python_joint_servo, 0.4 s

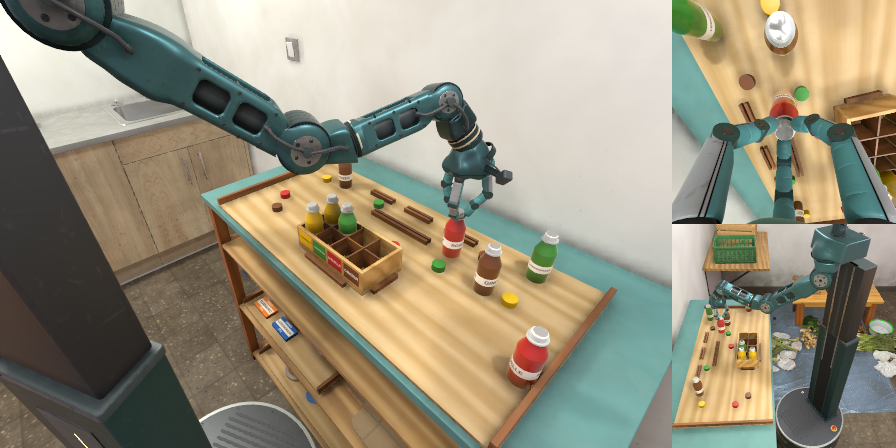R joints 52 44 61 -15 -68 -156, 428 -484 156, 0 0 -100, -26 97 0, 19, tips 0 -17 152, 16 9 152, -15 9 151. Torso joints 837. Base. Camera -266 -475 577, 76 31 -57, 35 -94 -4
arm.servo_j([0.912, 0.772, 1.072, -0.263, -1.192, -2.728])
arm.gripper.move(0.019)
arm.move_thumb(0.000, -0.017, 0.152)
arm.move_index(0.016, 0.009, 0.152)
arm.move_middle(-0.015, 0.009, 0.151)
torso.move(0.837)
base.move(0.000, 0.000, 0.000)

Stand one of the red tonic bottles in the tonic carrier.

arm.servo_j([0.871, 0.575, 1.645, -0.250, -1.560, -2.820])
arm.gripper.move(0.004)
arm.move_thumb(0.000, -0.003, 0.145)
arm.move_index(-0.003, -0.001, 0.141)
arm.move_middle(0.001, -0.001, 0.142)
